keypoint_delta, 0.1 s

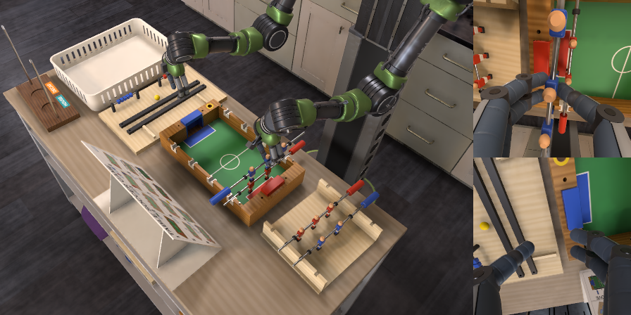R -202 999 1099, 2 100 -2, 58 -3 -81, 43, tips 0 -30 145, 12 30 146, -12 29 147. L 108 1000 790, 8 99 -8, -65 11 76, 8, tips 0 12 144, 12 -13 147, -12 -13 146. Base. Camera 2056, 1 78 62, 100 -1 0

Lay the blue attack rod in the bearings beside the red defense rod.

R500500500497500504503500497t500501500i500500500m500500500 L454519548503499496493501508t500477488i500520491m500520490 B500500500
